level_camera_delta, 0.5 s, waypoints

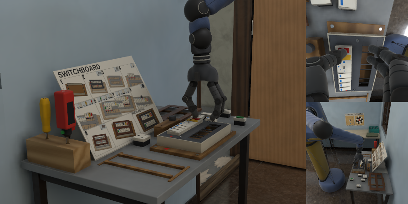R 176 384 1419, 6 100 -4, 84 -7 -53, 51, tips 0 -36 176, 15 37 178, -15 37 178. Camera 467, 0 23 97, 100 2 0

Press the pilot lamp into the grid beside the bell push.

R502498500499500498504t500496502i500500500m500501500
